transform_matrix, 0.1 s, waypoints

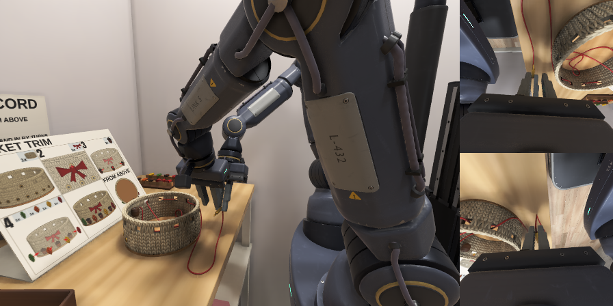R 366 -44 80, 5 42 -91, -99 12 0, 7. L 380 6 116, -5 -42 -91, 99 -13 0, 22. Base. Camera 213 520 347, 22 -95 -20, -97 -23 1
right matrix: -0.108 -0.993 0.046 0.366 -0.899 0.118 0.422 -0.044 -0.425 0.004 -0.905 0.080; gripper: 0.007
left matrix: 0.117 0.992 -0.054 0.380 0.898 -0.128 -0.422 0.006 -0.425 0.001 -0.905 0.116; gripper: 0.022
base: 0.000 0.000 0.000

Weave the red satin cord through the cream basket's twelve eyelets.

right matrix: -0.399 -0.899 0.181 0.366 -0.813 0.438 0.385 -0.044 -0.425 0.007 -0.905 0.076; gripper: 0.000
left matrix: 0.446 0.871 -0.207 0.411 0.789 -0.491 -0.369 0.003 -0.423 0.001 -0.906 0.116; gripper: 0.019
